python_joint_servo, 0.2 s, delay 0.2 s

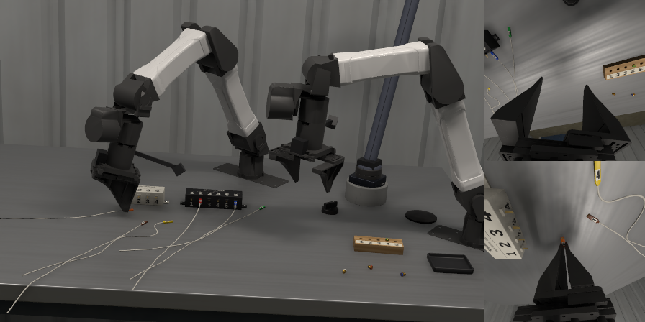R joints -6 31 87 50 98 32, 473 -343 22, 20 -16 -97, 63 78 0, 4. L joints 50 23 77 76 90 51, 268 2 116, 3 -4 -100, -3 100 -4, 75. Camera 1677 797 699, -78 -54 -32, -59 81 6
right.servo_j([-0.102, 0.536, 1.523, 0.867, 1.709, 0.558])
right.gripper.move(0.004)
left.servo_j([0.865, 0.408, 1.348, 1.333, 1.565, 0.894])
left.gripper.move(0.075)

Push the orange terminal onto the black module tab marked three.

right.servo_j([-0.053, 0.420, 1.595, 0.877, 1.651, 0.326])
right.gripper.move(0.000)
